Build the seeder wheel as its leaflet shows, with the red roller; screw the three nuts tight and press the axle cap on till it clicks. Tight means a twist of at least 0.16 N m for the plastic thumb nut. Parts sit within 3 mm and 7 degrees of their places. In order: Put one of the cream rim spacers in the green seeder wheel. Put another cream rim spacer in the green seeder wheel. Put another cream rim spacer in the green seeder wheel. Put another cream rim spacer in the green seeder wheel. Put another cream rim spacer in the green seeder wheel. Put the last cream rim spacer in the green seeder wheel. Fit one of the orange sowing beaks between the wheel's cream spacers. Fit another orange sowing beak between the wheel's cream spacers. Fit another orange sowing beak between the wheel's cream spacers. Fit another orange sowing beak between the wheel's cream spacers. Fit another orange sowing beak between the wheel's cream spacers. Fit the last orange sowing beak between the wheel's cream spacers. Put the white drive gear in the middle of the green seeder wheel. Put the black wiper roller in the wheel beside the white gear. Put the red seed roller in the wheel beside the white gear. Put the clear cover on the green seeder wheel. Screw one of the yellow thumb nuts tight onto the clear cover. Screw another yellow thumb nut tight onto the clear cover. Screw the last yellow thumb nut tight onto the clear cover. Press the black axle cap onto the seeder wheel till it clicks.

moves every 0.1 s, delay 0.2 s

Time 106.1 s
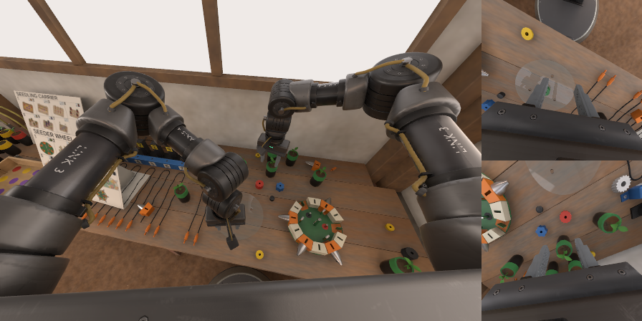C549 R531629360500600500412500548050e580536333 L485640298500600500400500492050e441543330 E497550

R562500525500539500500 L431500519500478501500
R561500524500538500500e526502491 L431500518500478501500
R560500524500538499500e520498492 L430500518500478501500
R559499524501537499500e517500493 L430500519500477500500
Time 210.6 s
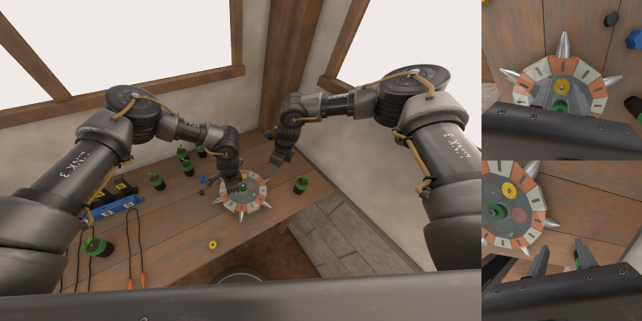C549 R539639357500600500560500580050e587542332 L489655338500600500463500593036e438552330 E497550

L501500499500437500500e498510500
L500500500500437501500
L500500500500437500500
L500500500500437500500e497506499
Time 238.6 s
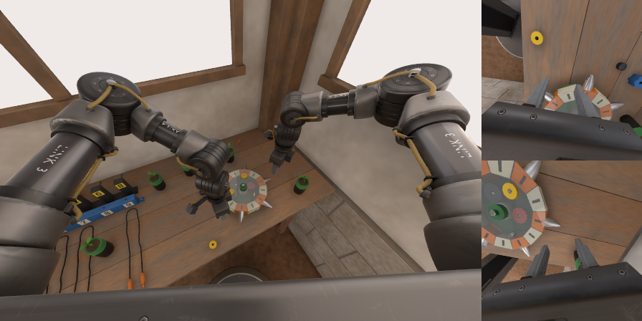C549 R539638357500600500560500580050e587541332 L479646310501600501453500588050e431545330 E497550

L490526469499459500500
L494529484500469500500
L497525494500480500500
L499519499500489500500
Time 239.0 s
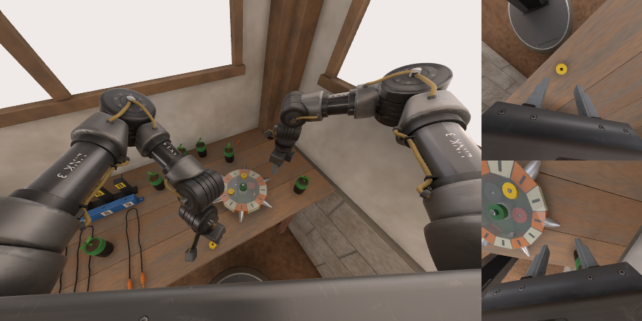C549 R539638357500600500560500580050e587541332 L472652291500600500409500542050e435555330 E497550

L500514500
hold
L500502500
L500500500
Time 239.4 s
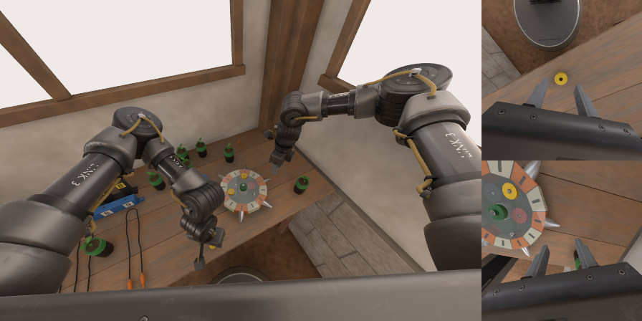C549 R539638357500600500560500580050e587541332 L472661289500600500403500524050e434563329 E497550

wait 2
L501508500500500501500
L502516500500499501500
L502520500
L501518500
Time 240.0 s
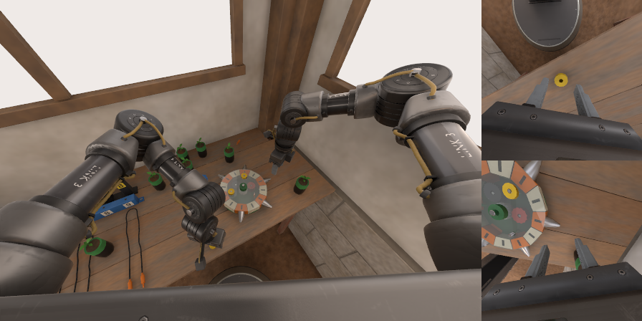C549 R539638357500600500560500580050e587541332 L472663289500600500403500524050e434565329 E497550

L500512500
hold
hold
hold
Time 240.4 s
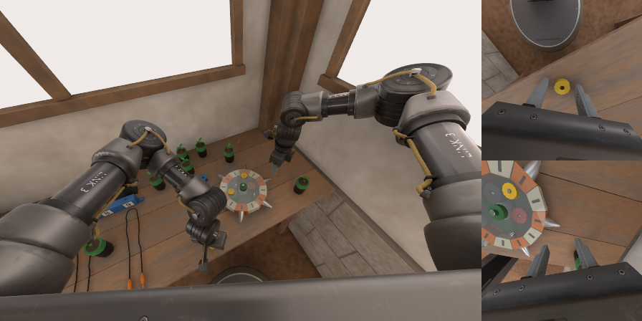C549 R539638357500600500560500580050e587541332 L472669289499600500403499523050e434571327 E497550

L500500500500500500460
L500500500500500500460
L500500499500500500460
L500499499500500500460
hold
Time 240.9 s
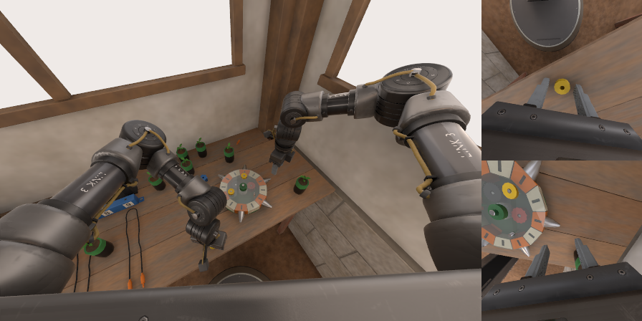C549 R539638357500600500560500580050e587541332 L472669289499600500403499523041e434571327 E497550

L500500500
R504500500 L500495500500499500500
R512500500 L500487500500498499500
R522500501 L500477500500490499500
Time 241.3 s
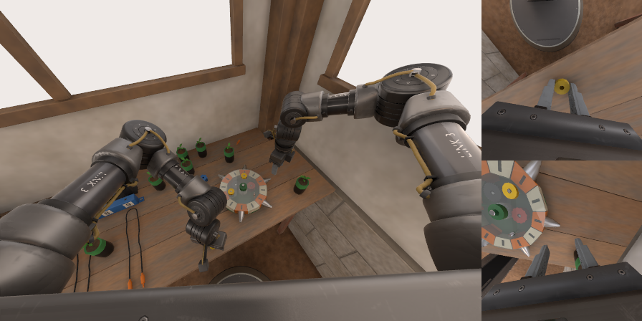C549 R539638357500600500560500580050e587541332 L472669289499600500403499523028e434571327 E497550

R531499501 L500470500499479500500e504470505
R532499501 L501464501499468500500
R527500501 L503459502500459500500
R516500501 L506461506500454501500
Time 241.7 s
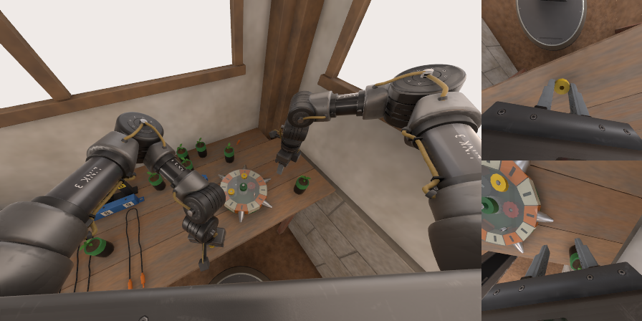C549 R546638358500600500560500580050e593541330 L472661289501600500400501510028e435565329 E497550

R507500501 L511467513500452501500
L517477521499451500500
R500500500 L524486528500451500500e502480500
L529494533500451500500e508489499
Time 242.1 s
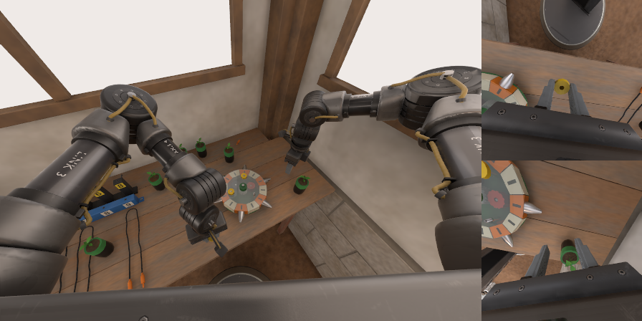C549 R554638358500600500560500580050e599541328 L474646292500600500412500452028e437549330 E497550

L533498536500452500500e512495499
L534499538500452499500e511500499
L534500538501451500500
L532500538501451500500
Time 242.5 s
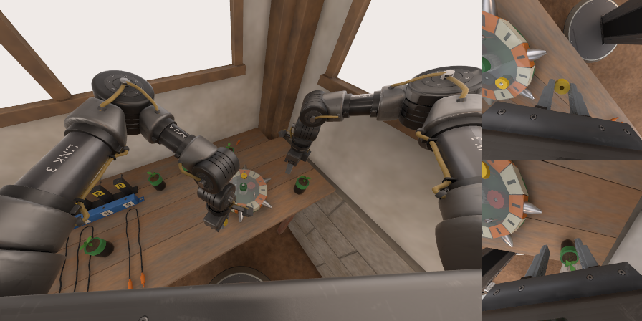C549 R554638358500600500560500580050e599541328 L484643302500600500453500412028e439543329 E497550

L533500538501452500500
L533500538501452499500
L533501537501452500500
L530501534501454500500e526510496
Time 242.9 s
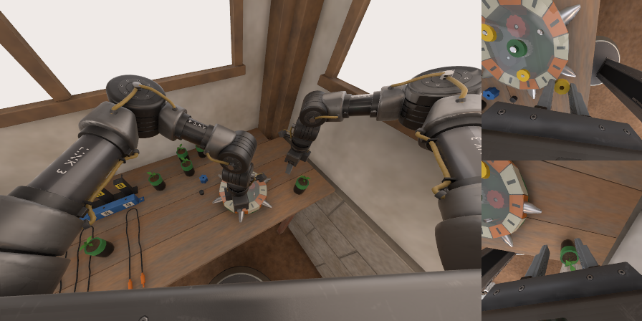C549 R554638358500600500560500580050e599541328 L499643319500600500527500404028e446546329 E497550

L526504528500459500500e525511495
L519506521501467499500e518510496
L511510513501477499500
L504511506501487500500
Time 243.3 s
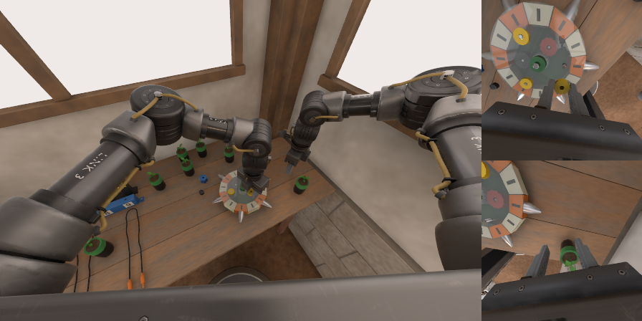C549 R554638358500600500560500580050e599541328 L510643332499600500578500437028e455550327 E497550

L501512502500494500500
L500509500
hold
hold
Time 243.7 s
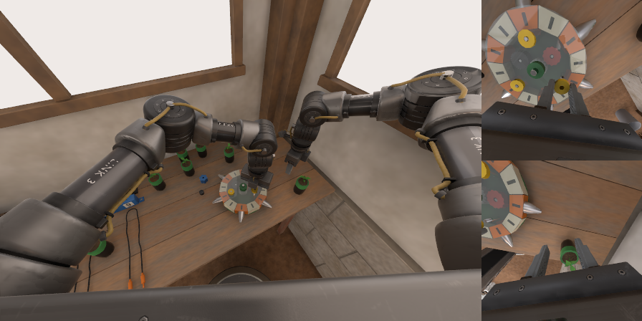C549 R554638358500600500560500580050e599541328 L514648336500600500590500457028e459555326 E497550

hold
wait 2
L500501500
L499503500
L499505499
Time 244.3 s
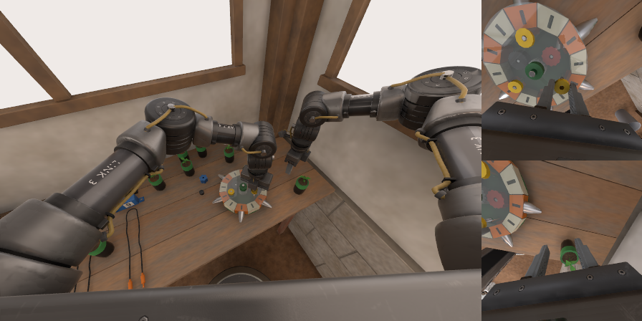C549 R554638358500600500560500580050e599541328 L514649336500600500590500457028e459556326 E497550

L499506499
L500507500
L500506500
L500506500
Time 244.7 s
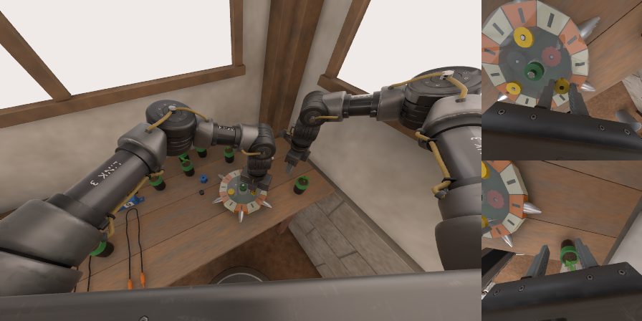C549 R554638358500600500560500580050e599541328 L513651336500600500590500457028e459557326 E497550

L500505500
L500505500
hold
hold
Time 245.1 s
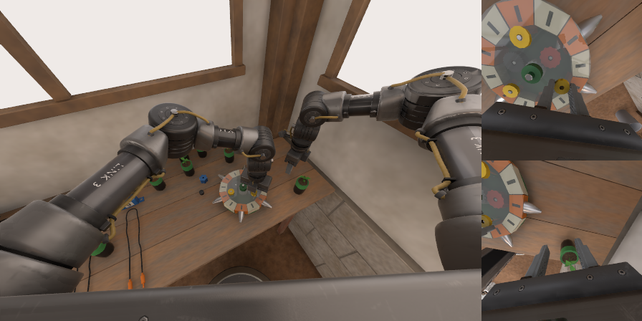C549 R554638358500600500560500580050e599541328 L513653336500600500590500457028e459559326 E497550

hold
L500501500500505500500
L500501500501514500500
L500501500501528500500
L500501500500542500500
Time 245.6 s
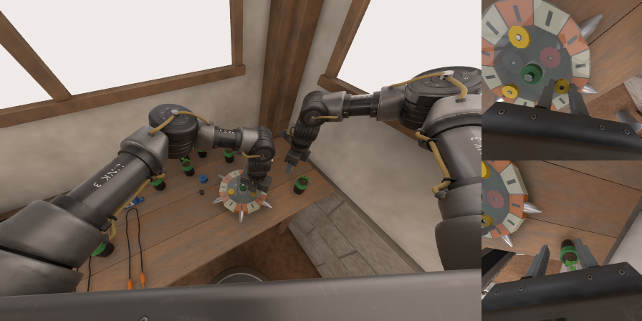C549 R554638358500600500560500580050e599541328 L513654336500600500589500455028e459559326 E497550

L500501500500552501500
R500500500 L500501500500555500500
L500501500500555500500
L500502500500555500500
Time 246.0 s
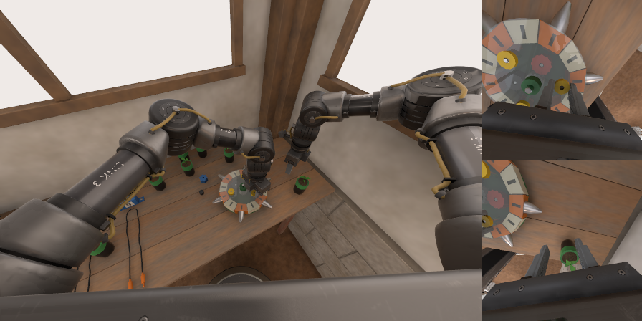C549 R554638358500600500560500580050e599541328 L513654336500600500557500418027e461556326 E497550

L500501500500554500500
L500501500500554500500
L500501500500555500500
L500502500500555500500
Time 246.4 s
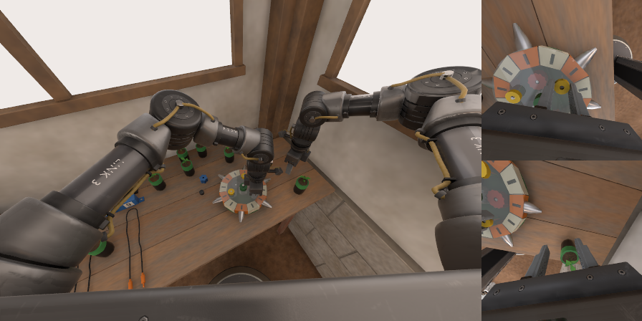C549 R554638358500600500560500580050e599541328 L513654336500600500486500401027e463551325 E497550

L500502500501554500500
L500501500501555500500
L500501500500554500500
L500501500500555500500
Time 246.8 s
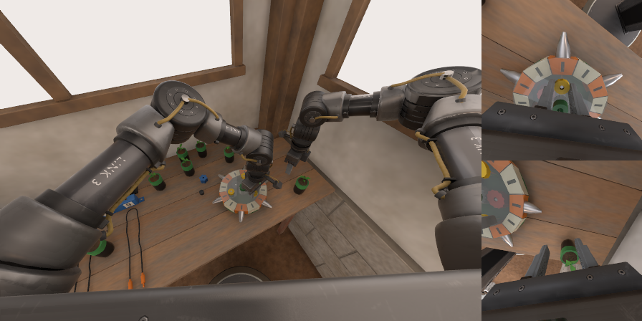C549 R554638358500600500560500580050e599541328 L513654336500600500422500437027e466546324 E497550

L500501500500555500500
L500501500500555500500
L500501500500554500500
L499501500500555500500
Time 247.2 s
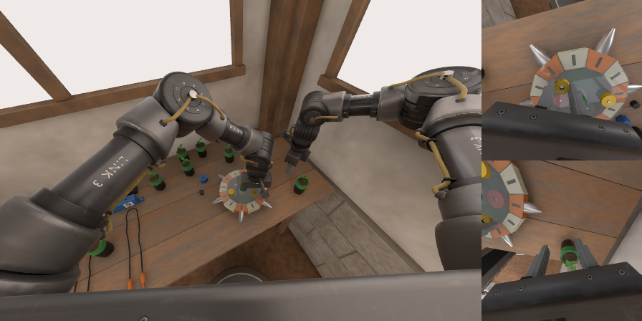C549 R554638358500600500560500580050e599541328 L514654336500600500400500507027e470541322 E497550

L499502500500554500500
L499502500500554500500
L499501500500555500500
L499501500500555500500
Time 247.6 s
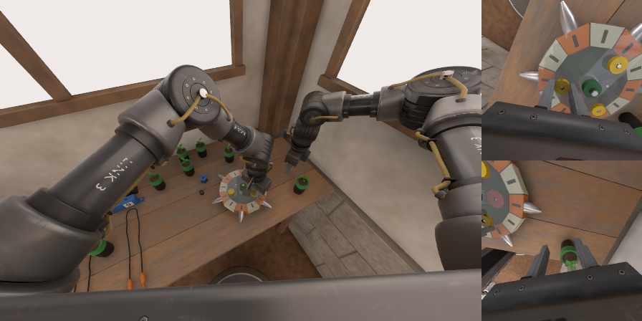C549 R554638358500600500560500580050e599541328 L514654336500600500431500572027e473537320 E497550

L499501500500554500500
L499501500500554500500
L499501500500554500500
L499501500500554500500
